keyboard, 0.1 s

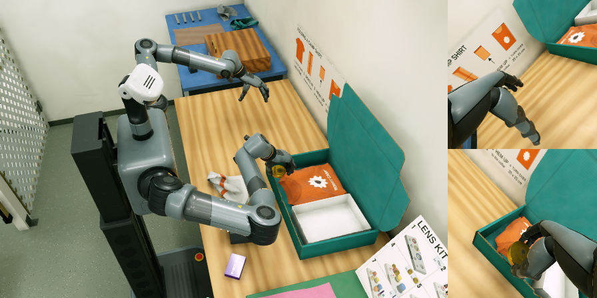R 150 1079 1000, -1 100 0, 92 1 40, 51, tips 17 14 123, 27 82 125, 6 82 124, -15 76 121. L 75 1015 1399, -1 100 -1, -100 -1 4, 96, tips 17 13 122, 29 -106 123, 6 -107 124, -18 -107 121. Base. Camera 1214, -4 69 72, 100 6 0

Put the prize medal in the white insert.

R> d15 r1 s13 e1 x15
